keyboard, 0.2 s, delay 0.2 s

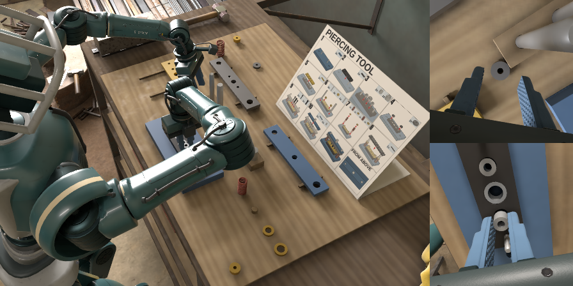R -89 987 834, 1 100 -1, 89 -1 46, 17. L -59 996 1084, 25 97 -7, -30 0 -95, 42. Base. Camera 1065, 0 76 65, 100 1 0

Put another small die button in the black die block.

R> f3 x17
